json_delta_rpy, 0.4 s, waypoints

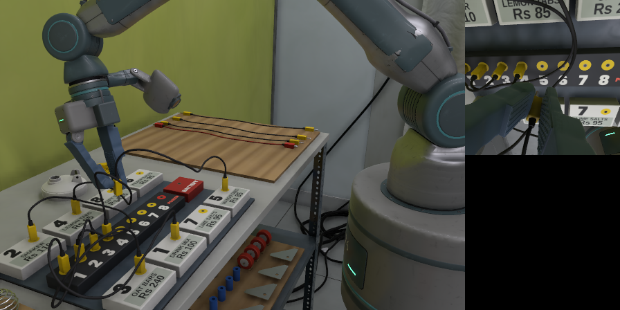R 607 89 973, -25 22 -94, -67 -74 1, 10. Base. Camera 395 750 1283, 2 -93 -36, -100 -2 0

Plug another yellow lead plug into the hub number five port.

{"arm": {"position": {"x": -0.1, "y": 0.0, "z": -12.2}, "rotation": {"roll": 0.7, "pitch": -0.2, "yaw": -0.1}, "grip": 0.00}, "base": {"forward": 0.1, "left": 0.1, "turn_left": 0.0}}
